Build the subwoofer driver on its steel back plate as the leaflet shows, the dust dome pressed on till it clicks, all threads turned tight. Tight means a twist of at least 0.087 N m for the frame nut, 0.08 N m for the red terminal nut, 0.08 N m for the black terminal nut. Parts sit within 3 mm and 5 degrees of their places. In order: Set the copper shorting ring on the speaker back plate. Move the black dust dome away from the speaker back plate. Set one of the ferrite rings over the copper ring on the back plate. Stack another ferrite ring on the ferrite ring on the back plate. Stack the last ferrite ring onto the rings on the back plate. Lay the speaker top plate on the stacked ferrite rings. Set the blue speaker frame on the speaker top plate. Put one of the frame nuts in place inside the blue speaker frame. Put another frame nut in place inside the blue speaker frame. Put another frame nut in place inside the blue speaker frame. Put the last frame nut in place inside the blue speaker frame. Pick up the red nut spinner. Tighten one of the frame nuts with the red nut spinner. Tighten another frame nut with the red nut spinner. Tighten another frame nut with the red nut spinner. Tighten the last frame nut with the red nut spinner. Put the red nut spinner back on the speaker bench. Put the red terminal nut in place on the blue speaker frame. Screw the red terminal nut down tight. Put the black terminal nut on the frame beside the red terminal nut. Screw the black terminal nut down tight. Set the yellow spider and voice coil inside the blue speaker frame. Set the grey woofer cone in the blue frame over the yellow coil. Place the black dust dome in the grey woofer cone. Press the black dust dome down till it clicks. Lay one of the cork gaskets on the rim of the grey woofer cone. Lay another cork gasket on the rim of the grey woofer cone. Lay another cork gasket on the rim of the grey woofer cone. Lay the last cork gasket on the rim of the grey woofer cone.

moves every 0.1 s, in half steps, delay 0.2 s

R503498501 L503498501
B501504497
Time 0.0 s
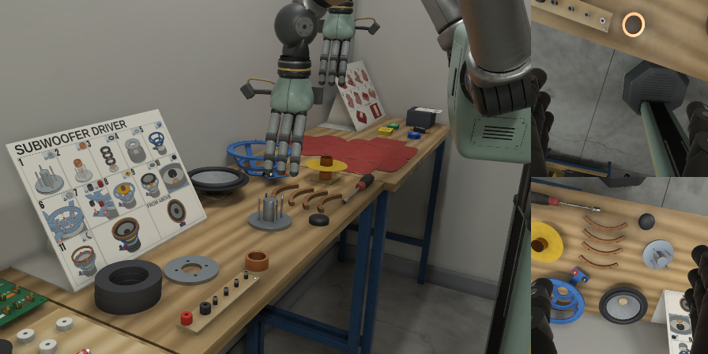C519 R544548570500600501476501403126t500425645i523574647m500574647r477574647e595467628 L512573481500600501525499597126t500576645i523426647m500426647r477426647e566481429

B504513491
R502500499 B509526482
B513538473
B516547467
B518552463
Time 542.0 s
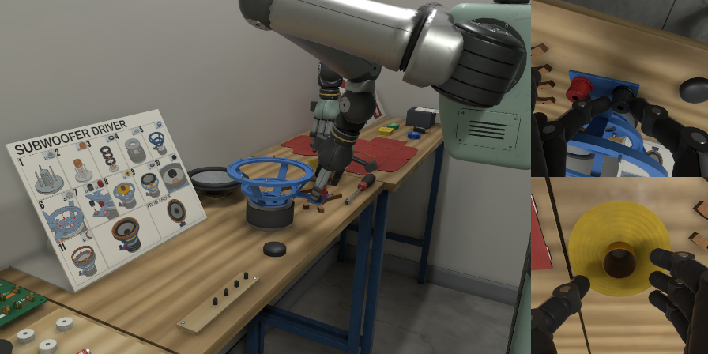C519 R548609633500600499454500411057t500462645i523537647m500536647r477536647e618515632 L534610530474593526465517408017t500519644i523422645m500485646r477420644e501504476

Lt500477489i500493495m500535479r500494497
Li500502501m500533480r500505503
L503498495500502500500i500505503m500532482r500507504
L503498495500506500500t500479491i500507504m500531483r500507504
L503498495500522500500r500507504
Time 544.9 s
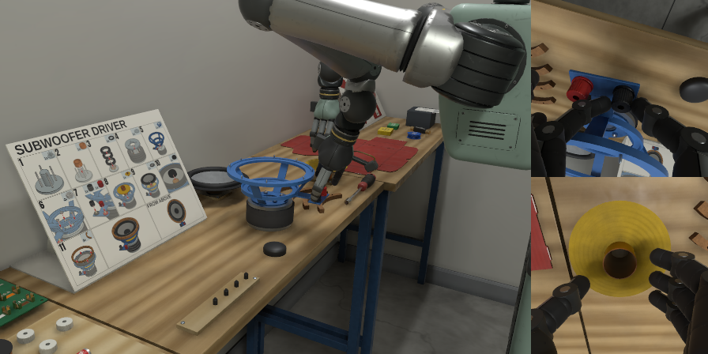C519 R548609633500600500454500411057t500462645i523537647m500536647r477536647e618515632 L534610530474593526465516408018t500520644i523420644m500485646r477420644e501505476

Lt500502501i500477485m500500501r500478485
L503498495t500499500m500504499
Lt500489496i500486491m500518492r500486491
Lt500479491i500503502m500531483r500503502
L501500496t500477490m500534480r500506505
L501498496500502500500t500478490i500506505m500534480r500506505
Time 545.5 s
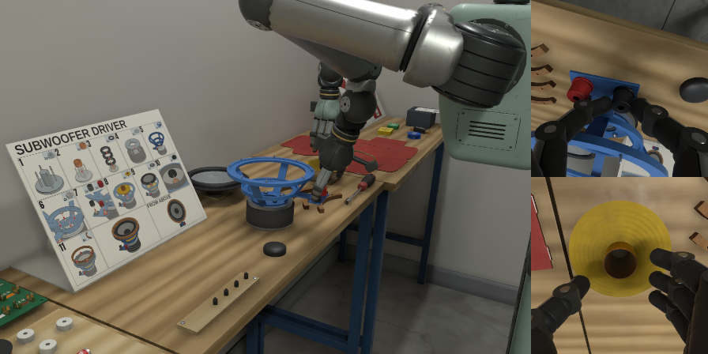C519 R548609633500600499454500411057t500462645i523537647m500536647r477536647e618515632 L534610530474593526465516408014t500518643i523402633m500487645r477402633e501505476

L501498496501506502500i500507504r500507504
L501498496501522502500i500507504m500533480r500507504e490500476
L501500496500538500500t500480491i500506504m500533481r500507504
L500500494502546499500i500507504m500532481r500507504
L500498494502546499500
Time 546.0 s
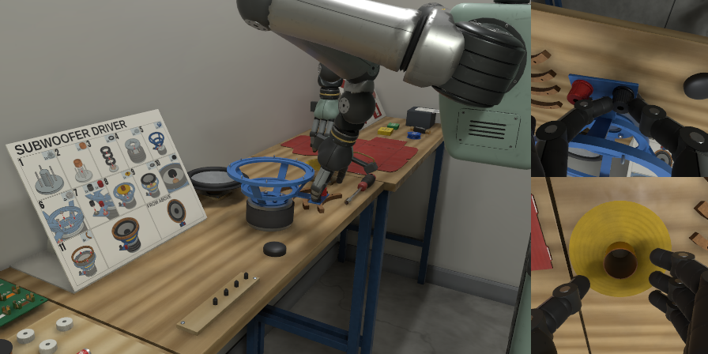C519 R548609633500600499454500411057t500462645i523537647m500536647r477536647e618515632 L534610530478593530451516414013t500517643i523413640m500487645r477413640e499505471

L499500498500530500500t500481492m500532482r500507504
Lt500482492i500504502m500531482r500506503
Lt500484493i500504502m500530483
L498498501m500529484
hold
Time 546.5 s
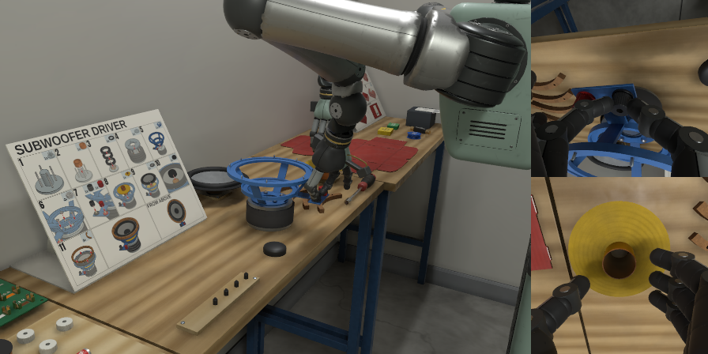C519 R548609633500600499454500411057t500462645i523537647m500536647r477536647e618515632 L534610529485593534433516427011t500516643i523420644m500487645r477422645e496507462

hold
Lt500492497m500515493
Lt500501500i500499500m500501500
Lm500499500
hold
L500500500502490499500
L501498502502468499500i500501500e514488542
L501498504500454500500
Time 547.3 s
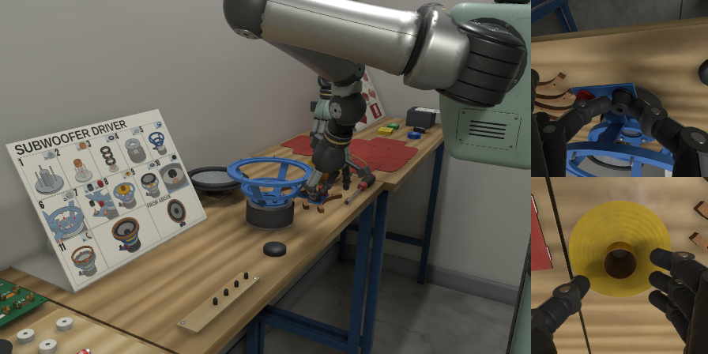C519 R548609633500600499454500411057t500462645i523537647m500536647r477536647e618515632 L534610530484593535435517426016t500518643i523420645m500484646r477422645e496507462

L501498504498452501500m500503499
L501498502501462502500
L501498497501480502500
Lt500497499m500503499
hold
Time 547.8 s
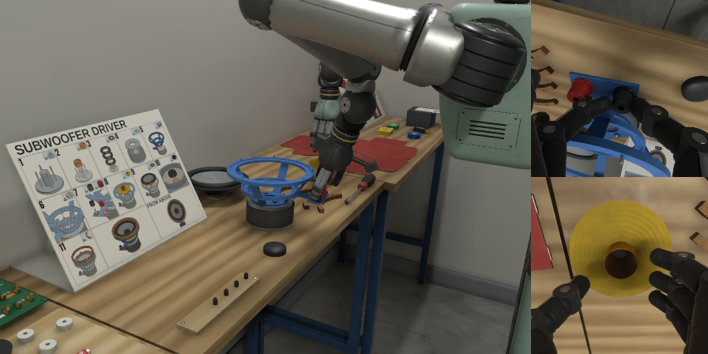C519 R548609633500600499454500411057t500462645i523537647m500536647r477536647e618515632 L534610530474593526465516408016t500519643i523421645m500485646r477422645e501504476

hold
Lt500497499
Lm500504499
R503510497 Lt500496499
R506532494501502502500
R508542493 Lm500505499
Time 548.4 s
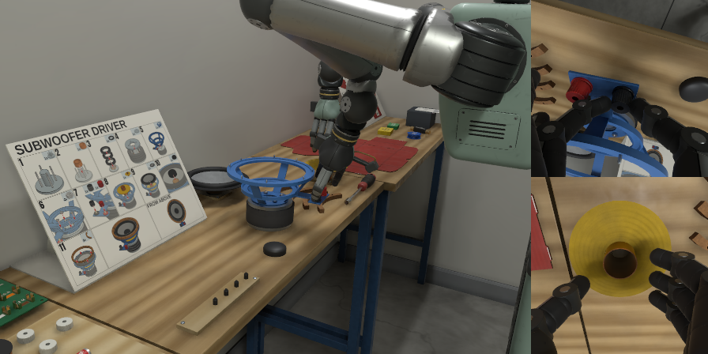C519 R548610633500600499454500411057t500462645i523537647m500536647r477536647e618515632 L534610530473593526465516408016t500518643i523421645m500485646r477422645e502504477

R507538496
R503526497 Lt500496499
Lm500505498
Lt500496498
Lm500506498
